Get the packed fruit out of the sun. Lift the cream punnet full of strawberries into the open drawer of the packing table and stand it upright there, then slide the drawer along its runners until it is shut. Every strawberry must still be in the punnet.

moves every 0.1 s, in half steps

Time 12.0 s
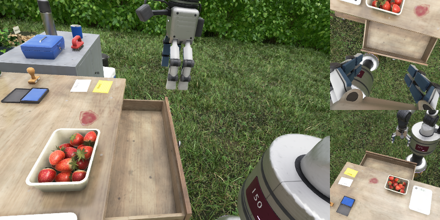C537 R512550355500600500489500599120e587467326

R500500500500500500460
R495504496500504500460
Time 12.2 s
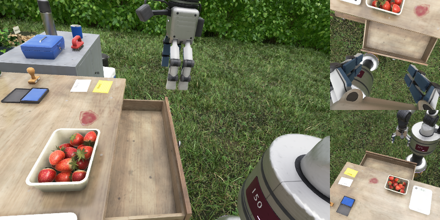C537 R512550355500600500489500599120e587467326

R487508492498512501460
R477516484498522501460
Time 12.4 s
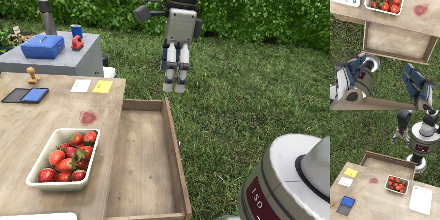C537 R511550354500600499494501600104e586468326

R467522479497532502460
R462526475497536502460
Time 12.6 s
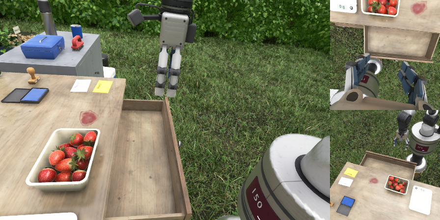C537 R507553352499600499506502600085e584469326

R459526475497538502460
R460526474498540504460
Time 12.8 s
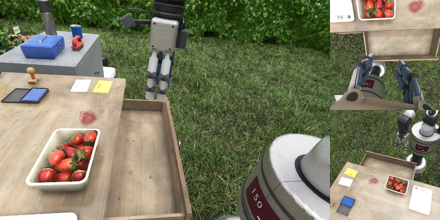C537 R503555349498600498519502598066e581470326

R459528472496540505460
R459528472496540505460
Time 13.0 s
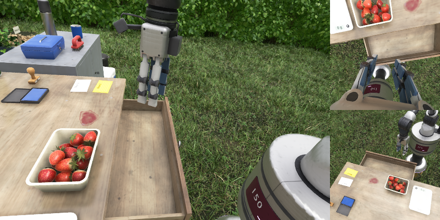C537 R499558346496600497533504594048e578471326

R459526475495540503463
R459526475497540502500
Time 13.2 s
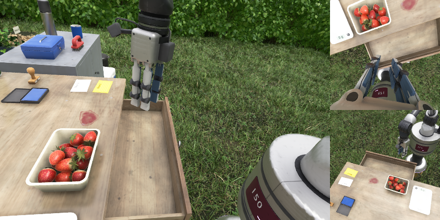C537 R495561344495600496546506589030e575473326

R459528472497540502500
R459528472498540504500
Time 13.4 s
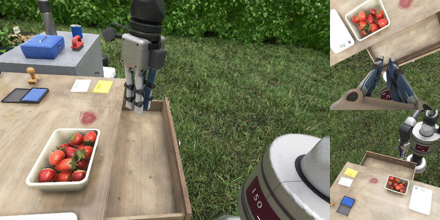C537 R491564341494600496557506582016e572475326

R458528473496540505500
R459526475496540505500
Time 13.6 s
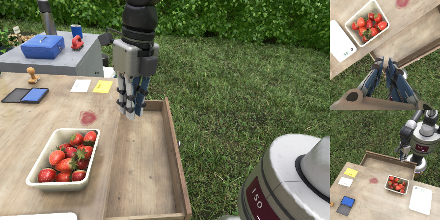C537 R487567339492600496568508573016e569476325

R459526475495540503500
R459528472497540502500
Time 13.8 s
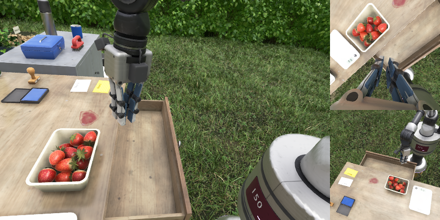C537 R484568337491600496575510565016e566478324

R458530473497540502500
R458534473496540505500
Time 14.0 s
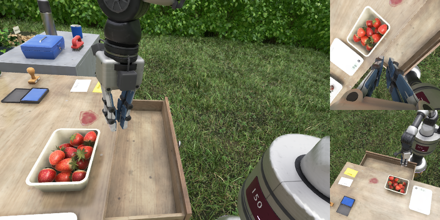C537 R479572333489599497585511551016e563481323

R458536473496540505500
R458540473496540505500
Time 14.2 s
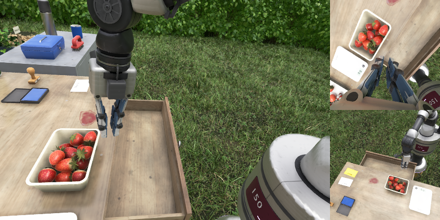C537 R475576330487599497591513539016e560483322

R455544472497540502500
R457554476497536502500
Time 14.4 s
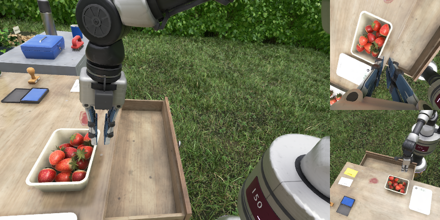C537 R470580328486599498596514526016e556487321

R460562476497534502500
R469562482498526504500
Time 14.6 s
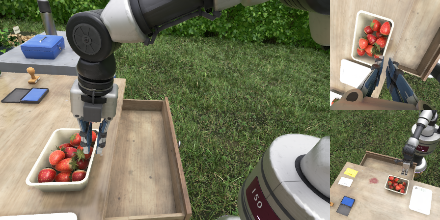C537 R466587326486599498598514515016e552491320

R479552490499516503500
R488532496
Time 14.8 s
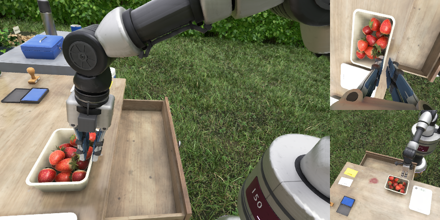C537 R465591325485599499598515511016e549494320

hold
hold
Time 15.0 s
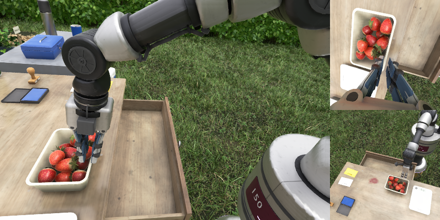C537 R464593325485599499598515511016e549495320

R500500500
hold
R500506500
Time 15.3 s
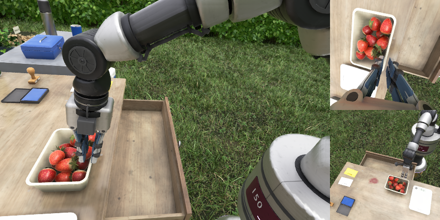C537 R464593325485599499598516511016e549495320

R498522501
R496540501
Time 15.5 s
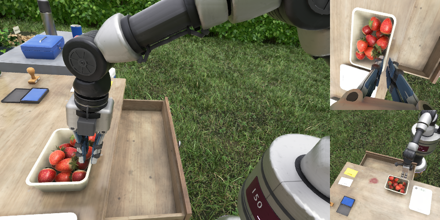C537 R464594325484599499598516511016e548496320

R493550500
R490548499
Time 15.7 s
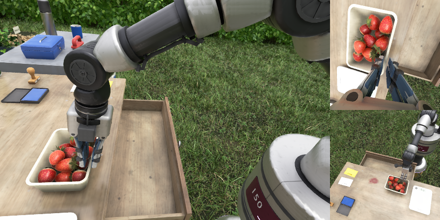C537 R463598325485599499598515511016e546499320

R493542500
R496534501
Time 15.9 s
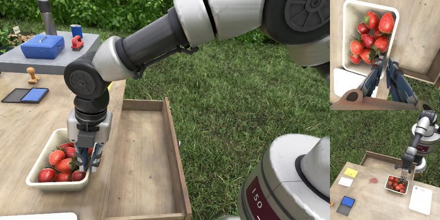C537 R462603325485599499598515511016e544501320

R497518499
hold
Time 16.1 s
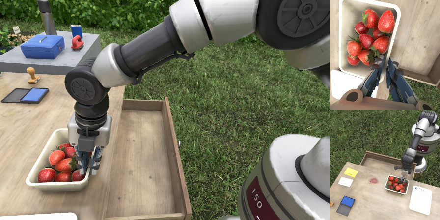C537 R462606325485599499598515511016e544503320

R500498500498500501485
R500500500
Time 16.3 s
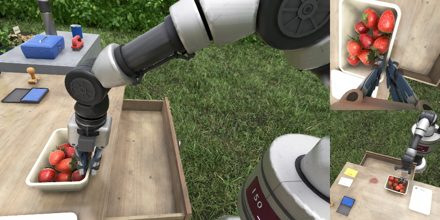C537 R462606325484599498598516511014e544502320

R498500501500500500500
R500500500
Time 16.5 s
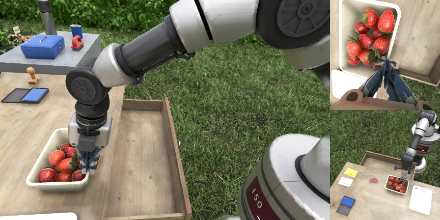C537 R462606325484599498598516510003e544503320

hold
hold
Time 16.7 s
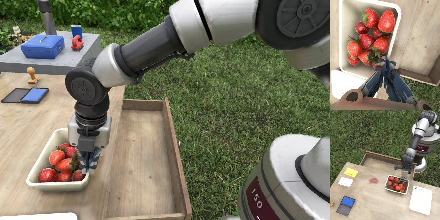C537 R462606325484599498598516511003e544503320

hold
hold
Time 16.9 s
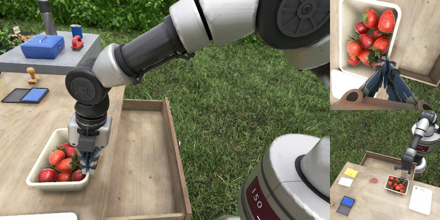C537 R462606325484599498598516511002e544503320

R503486501
R504472499
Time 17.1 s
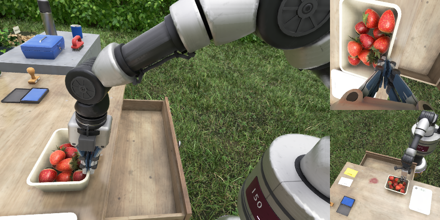C537 R463605325485599498598515511002e544502320

R506456501
R506450501
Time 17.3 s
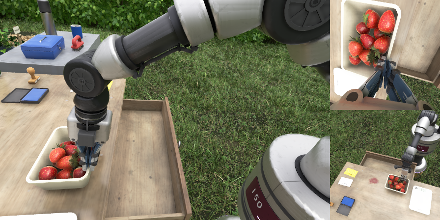C537 R463601325485599498598515510002e545501320

R506450501
R506460501
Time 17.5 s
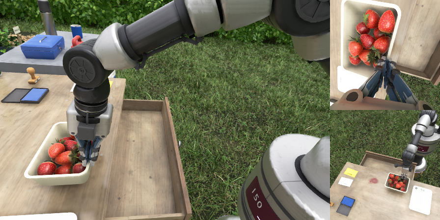C537 R464596325485599498598515510002e547498320

R503478501
hold
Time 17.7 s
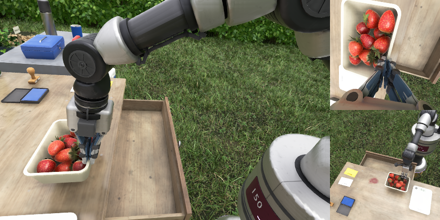C537 R464595325485599498598515510002e548497320

hold
R512498514
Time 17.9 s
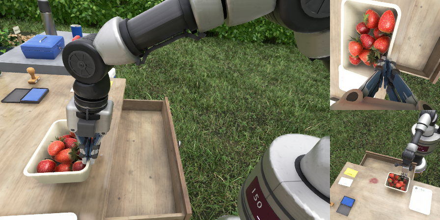C537 R464595325485599498598515510002e548497320

R527498533501500504500
R547496560
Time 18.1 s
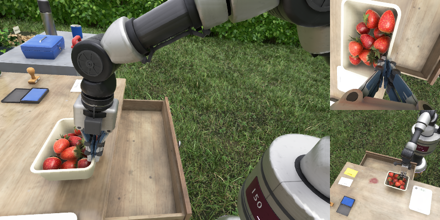C537 R467595329484599498598516511002e549495321

R561496577
R570498586502500503500
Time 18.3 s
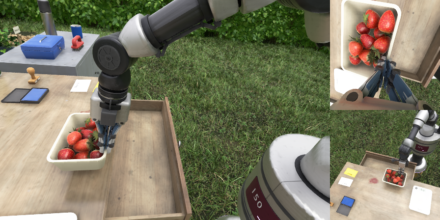C537 R474595337484599497598516511002e553491325

R573500591
R573498591502500503500
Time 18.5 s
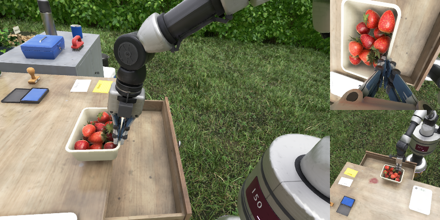C537 R479595344483599498598517511002e557487329

R575498589502502503500
R575498589
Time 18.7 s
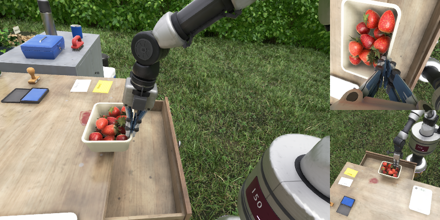C537 R488595355482598498598518510002e561485333

R576498591502500503500
R573504591
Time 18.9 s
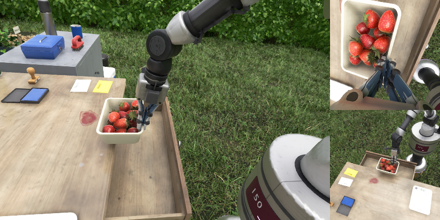C537 R495595364481598498598519511002e565482337

R572516589502500503500
R565538579
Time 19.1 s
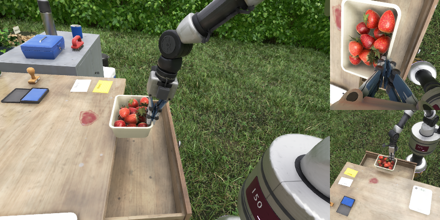C537 R502598372481598498598519511002e569481341

R555564567502500503500
R537588545
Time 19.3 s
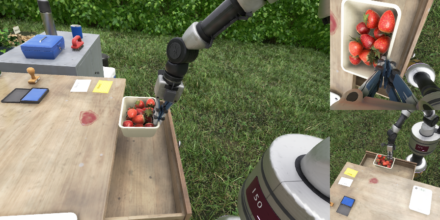C537 R508605379480598498597520511002e569483346

R521604527
R509612510
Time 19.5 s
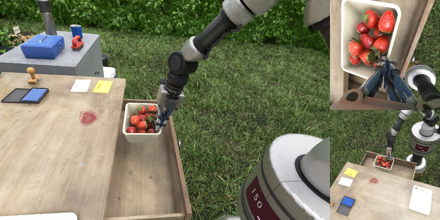C537 R509613380480598498597520511002e566488351

R504610502
R502596499
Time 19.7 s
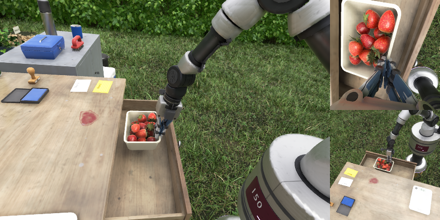C537 R510627381481598498597520511002e562495354

R499580498
R497556499
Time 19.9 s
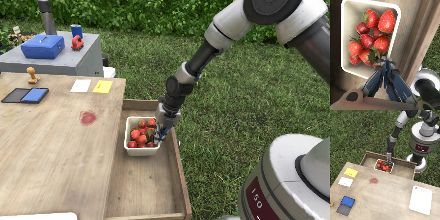C537 R510635381481598498597519511002e558501357

R499538498
R499526498
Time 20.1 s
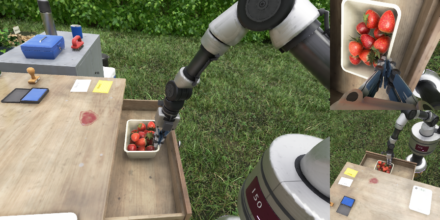C537 R510639381481598498597520511002e556504358

R499524498501500502510
R498514501
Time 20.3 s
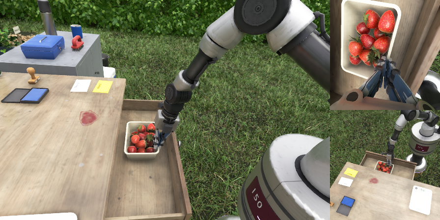C537 R510641381481598498597519511002e555506359

hold
R500498500
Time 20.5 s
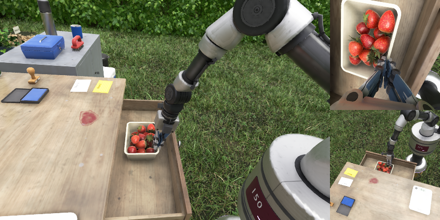C537 R510641381481598498597519511002e555507359

hold
hold
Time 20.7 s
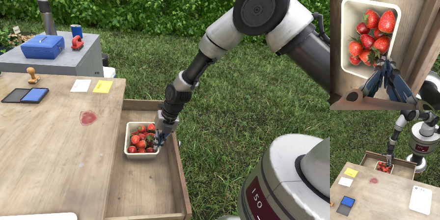C537 R509641381480598498597520511007e555507359

hold
hold
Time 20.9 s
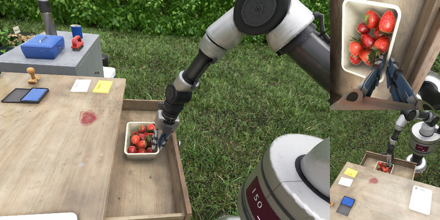C537 R509641381480598499597520511016e555506359

hold
hold
R503482501
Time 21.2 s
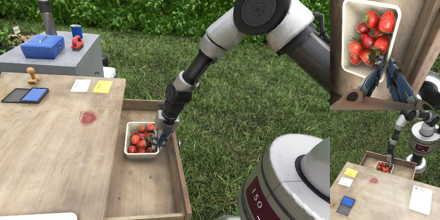C537 R509641381480598499597520511016e555506359

R506458501
R514430503499500503500
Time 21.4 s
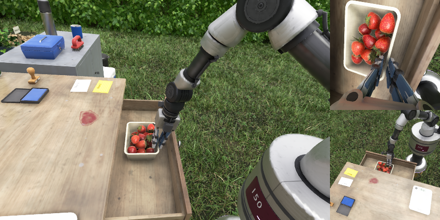C537 R510639381480598499597520511016e557504358

R526416502499500506484
R541422506496500512500
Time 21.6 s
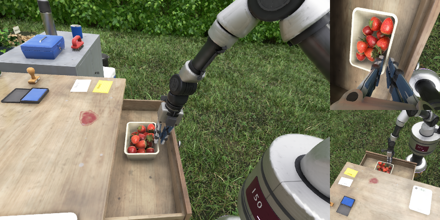C537 R512629381478598499597522511016e561497356

R556442508496500519500
R563466511495500525500
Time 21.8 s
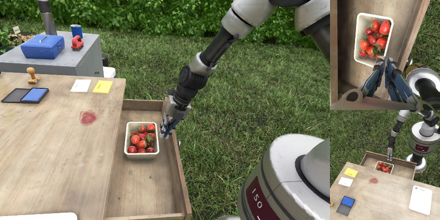C537 R517623382472596497595528511004e568491357

R560484510497500524500
R553498510497500524500
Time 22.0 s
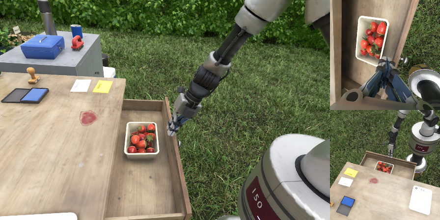C537 R523621383464593496593537510000e573488359

R556504511497500524500
R568506515496500529500
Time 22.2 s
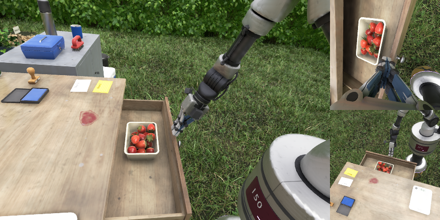C537 R529621384456590495589544509000e577488363

R575512515496500534500
R571524515499500537500
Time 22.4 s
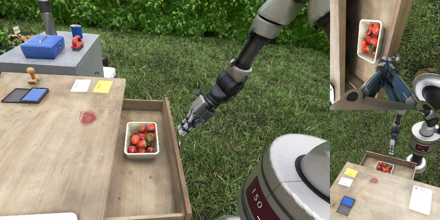C537 R536622385446584494584554508000e584489369

R559538513499500537500
R546560510497500538500
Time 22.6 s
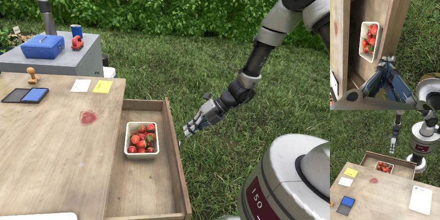C537 R542625387436576494576565508000e589495378

R528578505497498536500
R509586503497498528500
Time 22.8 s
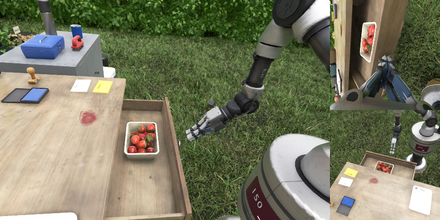C537 R546633387426567492567574507000e594507388

R497578499497500521500
R496560498498500516500
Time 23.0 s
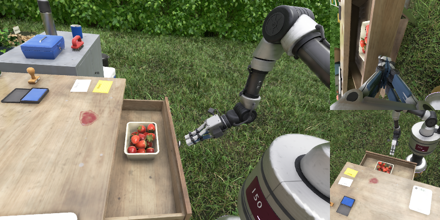C537 R545641387421561491561579506000e596519394

R496540498499500510500
R498518501
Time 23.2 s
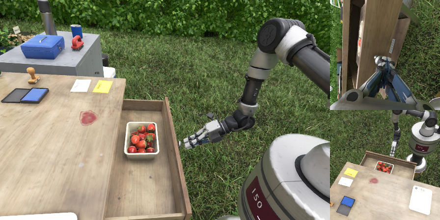C537 R545645387419558491557582506000e596526397

R500506500
hold
